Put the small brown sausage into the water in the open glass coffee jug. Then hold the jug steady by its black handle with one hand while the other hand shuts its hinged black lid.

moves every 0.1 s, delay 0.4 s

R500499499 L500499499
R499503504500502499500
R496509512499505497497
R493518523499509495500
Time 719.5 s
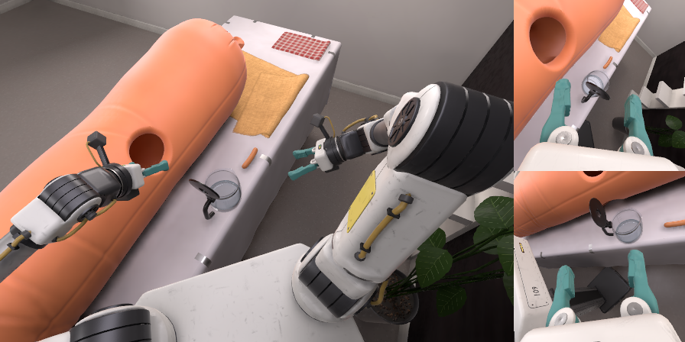C557 R519637339420559505524524594072e543550284 L433626331522561576597478490072e378610228

R489525533498512493500 L501500499500500500497
R486530542498516492500 L501505500500502500500
R484533548498519491495 L502514501500505500495
R483534550498520491500 L502527503500509501500
R482534550499520491500 L503538503500513501493
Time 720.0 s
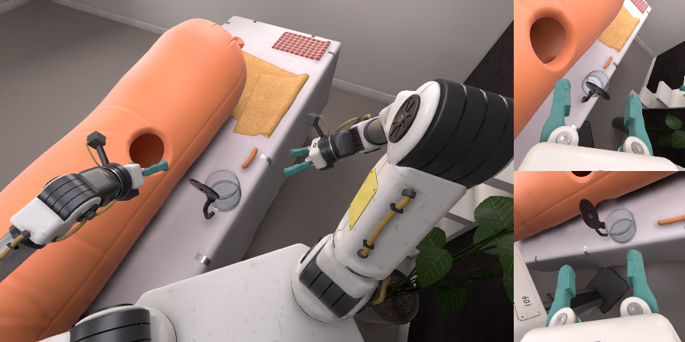C557 R516644348425565513536525590069e545552289 L433626330522561576597478490069e378610228

R482534549499521492500 L504548502500516501500
R482534549500521492495 L506554501501517501493
R483535548500522492500 L507557499502516502500
R483536548501522492500 L508557498503515502494e503527499
R484539547503521493500 L510557497504514502500
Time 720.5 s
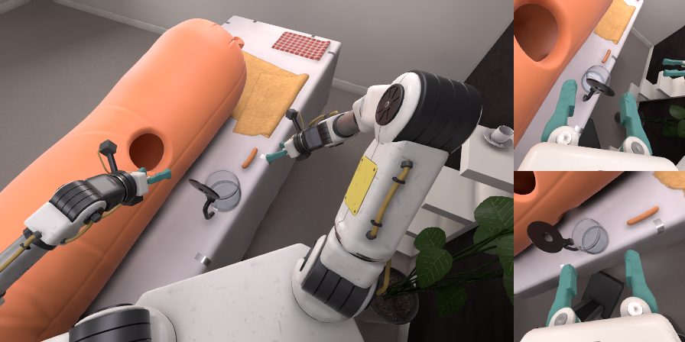C557 R508659369439574529562522575064e547561305 L434639332533562571594479475057e378617227

R484541545504521494500e524560536 L511558497504513503500
R486542543505521494500e533575533 L512558498505511504500
R489541543507522495500e523581528 L513557499505509504500
R491543540509521496500e507580522 L513556499505508504500
R491547537510521497500 L512556500505507505500
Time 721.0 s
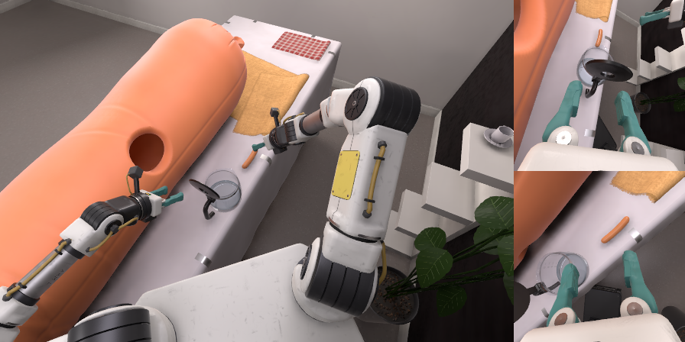C557 R499680393463579548587512548059e548579322 L439670332549559564585484450044e380629228

R492547532511519498500 L511553501505506505500e507523515
R493545526512517499500 L510549502504505505500e508524515
R496537519511513499500 L508539501503504504500e508520512
R498528512509509499500 L507528501502502504500e507515509
R500516506506506499500 L505516500502501502500e505509506
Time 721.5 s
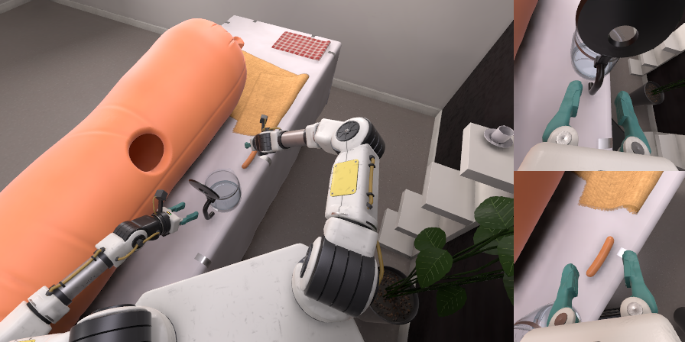C557 R495700410483574565598503522059e548614332 L444694332552557563580494440044e382640233

R501507501 Le502505503
R501501500 L500501499
hold
hold
hold
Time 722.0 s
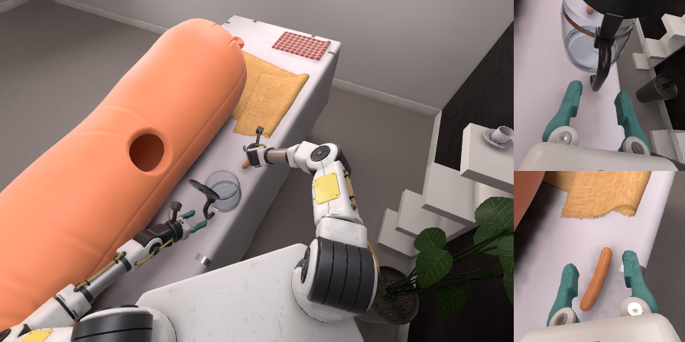C557 R494712416494566575600500508059e540630332 L447707333552557563577500436044e385646237

hold
R501498499
L501498499
hold
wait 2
R500507501
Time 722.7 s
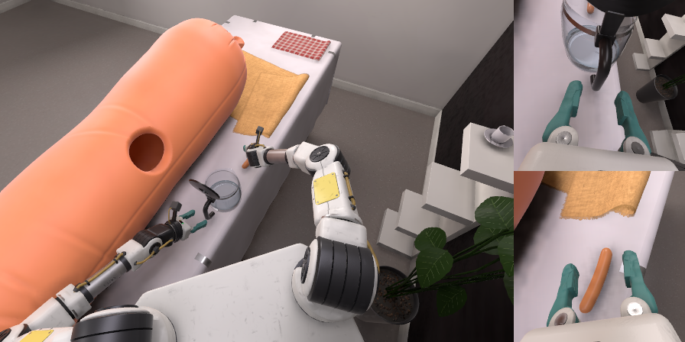C557 R494712416495566575600500508059e540630332 L447707333552557563577500436044e385646237

R500515504501500501500
R499524507
R499526508
R499524507
R500519505
R500512502
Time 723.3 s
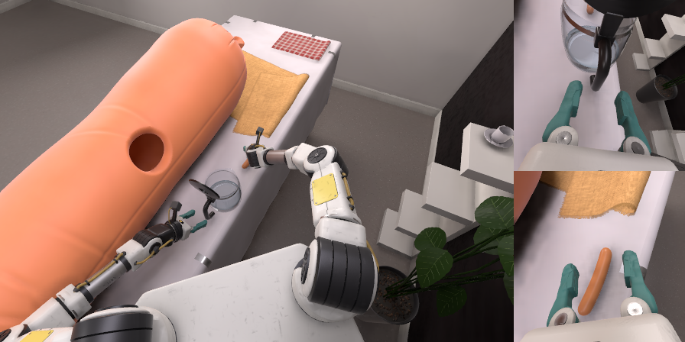C557 R494715418494565575600500508059e537634332 L447706333552557563577500437044e385646237

R500507501
hold
hold
hold
R501498499500500500460
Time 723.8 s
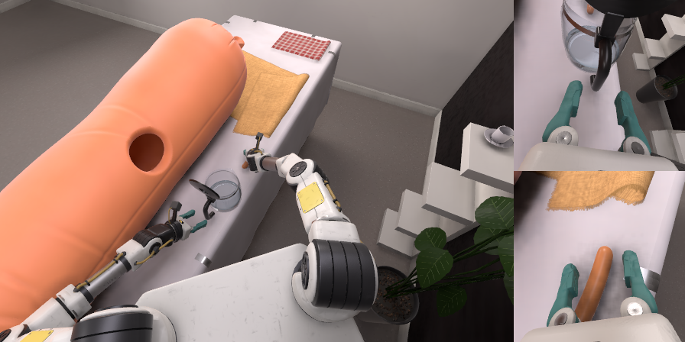C557 R493725421494565576600500508059e528642329 L447706333552557563577500437044e385646237

R501499499500500500460
R501499499500500500460
R501499498500500500462
hold
hold
hold
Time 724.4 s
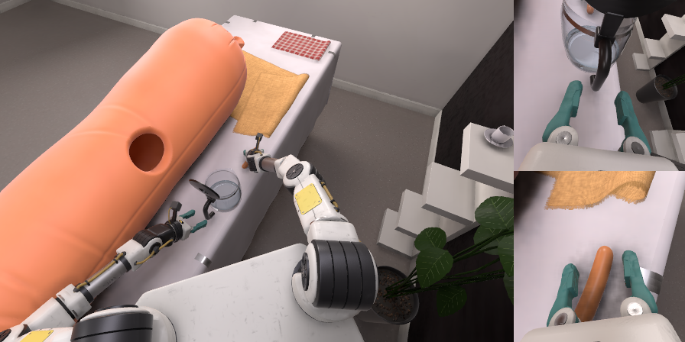C557 R493726421494565575600500508030e527643329 L447706333552557563577500437044e385646237

hold
hold
hold
hold
hold
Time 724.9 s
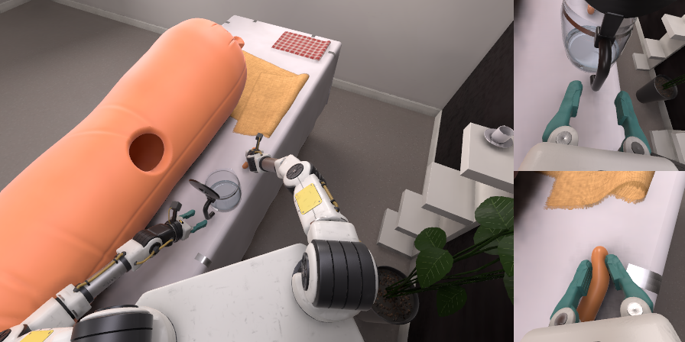C557 R493726421494565575600500508016e528643329 L447706333552557563577500436044e385646237

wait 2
R498490498499498499500
R496479497497496497500e512480507
R493464494495493496500e520465512
R491455489494490495500e523455512
R490448484495489495500e524449510
R489444479496488496500
R488444475497488497500
R487445471497487497500
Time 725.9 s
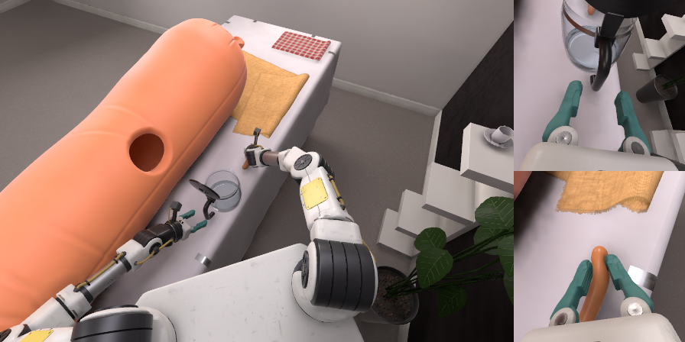C557 R491715419491569571599496516016e534631332 L447707333552557563577500436044e385646237

R485447468497487498500e514449494
R484449466498487498500e513452490
R484451463498487499500e512457488
R483454460499486500500e510457485
R482459456499485501500e509460483
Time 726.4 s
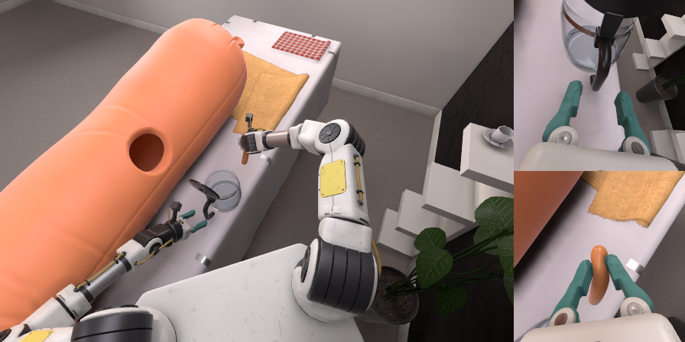C557 R484688406481574565593492537016e544606333 L447707333552557563577500436044e385647237

R481464452499484501500e507463482
R478471447498483502500e508470483
R477480445498482503500
R478492447498483504500
R481501452498484505500
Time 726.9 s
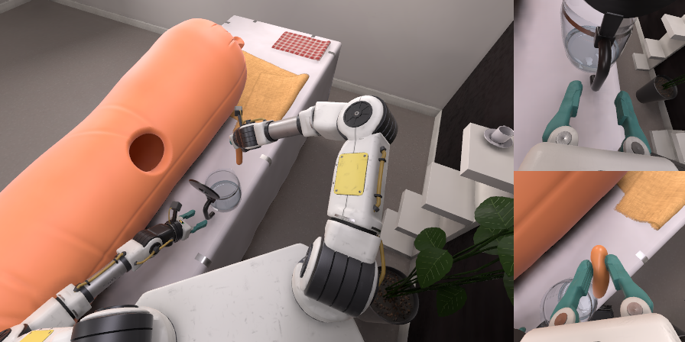C557 R477669389468574559583492555016e549586326 L447707333552557563577500436044e385646237

R485507462498488504500
R490508473498491503500
R494505485499495502500
hold
hold
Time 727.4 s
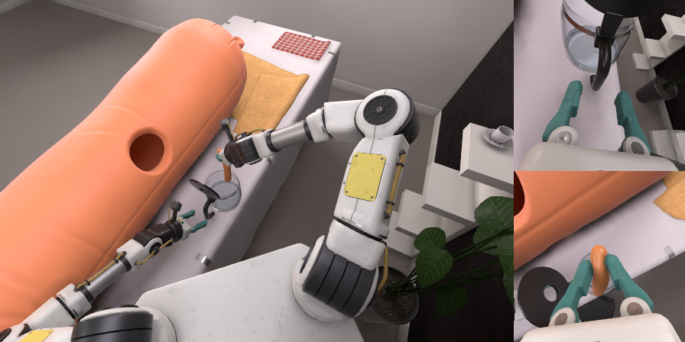C557 R467666366451573547567498574016e554583322 L447707333552557563577500436044e385646237

R501499499
hold
hold
hold
hold
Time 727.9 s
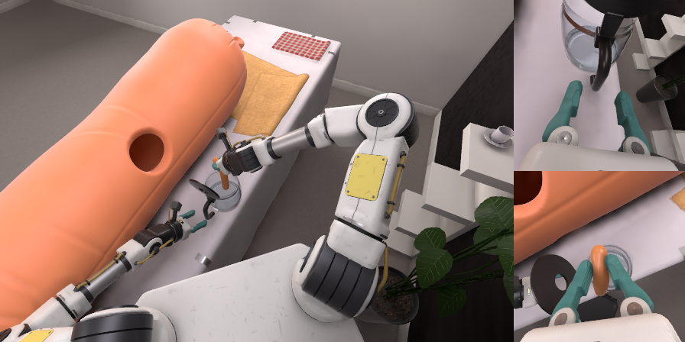C557 R466668363447573544564500577016e555585323 L447707333552557563577500437044e385646237

hold
hold
hold
hold
hold
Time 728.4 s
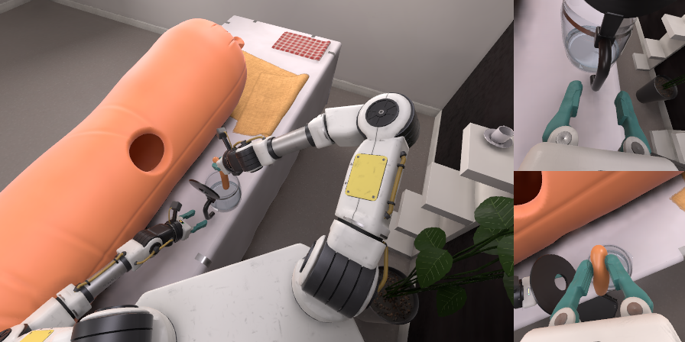C557 R466668363447573544564500577016e555585323 L447707333552557563577500437044e385646237

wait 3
R497507504499500500500
R494516509499500499500
R491526513
R490532513499500498500e485530517
R493540508498500498500
R497545501498500497500
R499547496498500497500
R500546494498500497500
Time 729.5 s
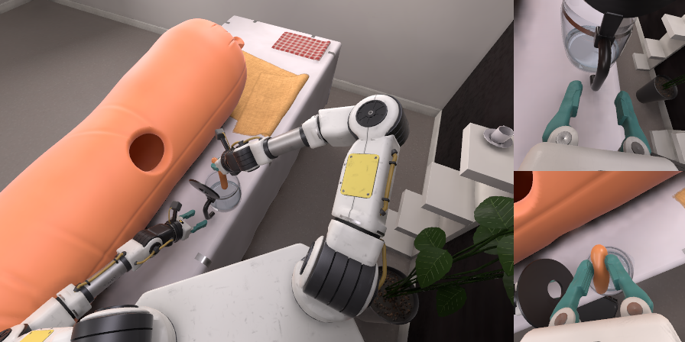C557 R463675367448574543564500577016e550592328 L447707333552557563577500437044e385647237

R500541495497501497500
R500535496497501496500e488523505
R500527498495500494500
R500520499493500492500
R499513500493500492500
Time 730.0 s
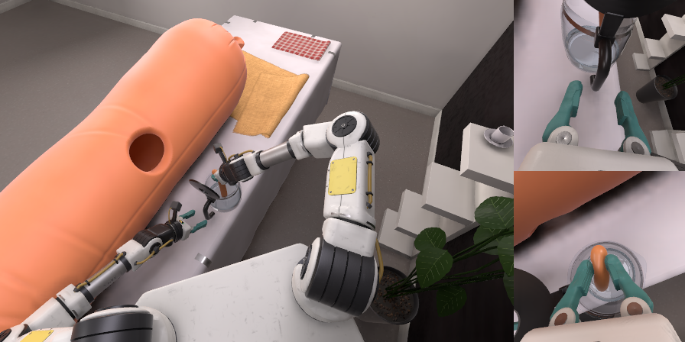C557 R461696367452578540563500577016e545608333 L447707333552557563577500437044e385647237

R499509500495500493515
R500504500497500496500
hold
hold
L501499499
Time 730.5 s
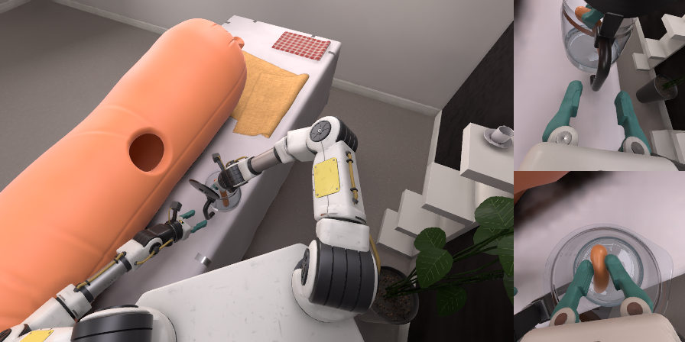C557 R461707367460586532564501577016e534607334 L447707333552557563577500437044e385647237

hold
hold
hold
R502490498500500500497
R503479497500500500493
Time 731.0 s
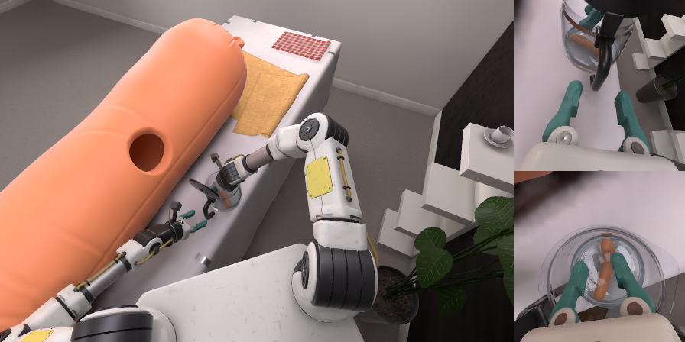C557 R461708367462587531564501577031e532606334 L447707333552557563577500437044e385646237

R504465496501500500500
R506456494502499501484e512465491 L502500500
R507448491504498504500e523463487 L505503504
R507443489507496507492e531465484 L509507509500501501500
R506443483508495508500e533468481 L512510512
R506445476508494507495e533470478 L512511513
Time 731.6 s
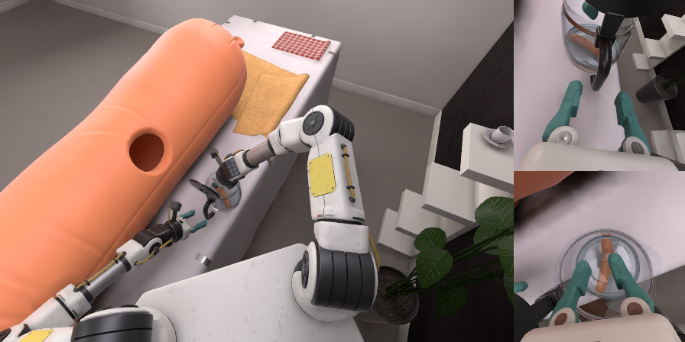C557 R462697366462587532564500577015e534596332 L447707333552557563577500436044e385646237

R505450467506493506500e531473476 L511510511
R504455460506492506500e529476475 L508507508500500500460
R500464452504491505500e524482478 L504504504500500500460
R495473448503491505500e518489485 L502501501500500500460
R484488449502490504500e507505501
